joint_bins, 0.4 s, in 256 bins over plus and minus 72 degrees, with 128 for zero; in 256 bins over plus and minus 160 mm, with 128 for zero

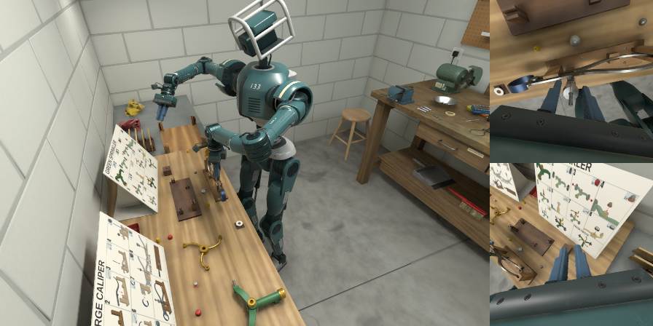R joints 110 99 -110 127 -91 48 -2, 421 -342 277, 60 35 -72, 49 -87 -1, 13. L joints 86 24 -105 118 -102 77 53, 334 46 129, 1 -1 -100, -67 -74 0, 35. Torso joints 500. Base. Camera 822 936 896, -48 -66 -58, -80 60 -2

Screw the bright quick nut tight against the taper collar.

128 128 128 128 128 128 128 30 123 129 133 128 125 133 207 82 128 128 128 128
